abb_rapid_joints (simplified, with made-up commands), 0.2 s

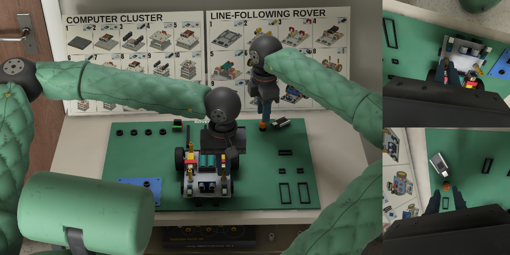R joints 106 40 -101 90 -79 89 -67, 860 -205 67, 0 0 -100, -90 -44 -1, 30. L joints 106 17 -94 110 -76 86 -77, 606 -135 73, 0 0 -100, -20 98 0, 8. Torso joints 468. Camera -556 -355 1190, 75 19 -64, 21 -98 -4
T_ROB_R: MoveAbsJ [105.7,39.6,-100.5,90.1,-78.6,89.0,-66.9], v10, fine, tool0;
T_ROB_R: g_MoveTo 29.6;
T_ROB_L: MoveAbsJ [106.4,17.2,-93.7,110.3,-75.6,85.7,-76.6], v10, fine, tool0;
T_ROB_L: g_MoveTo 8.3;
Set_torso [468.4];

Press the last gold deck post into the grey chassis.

T_ROB_R: MoveAbsJ [105.7,39.5,-100.5,89.9,-78.5,89.1,-67.1], v10, fine, tool0;
T_ROB_L: MoveAbsJ [106.2,17.1,-94.7,110.5,-75.9,84.8,-76.7], v30, fine, tool0;
T_ROB_L: g_MoveTo 0.3;
Set_torso [466.8];
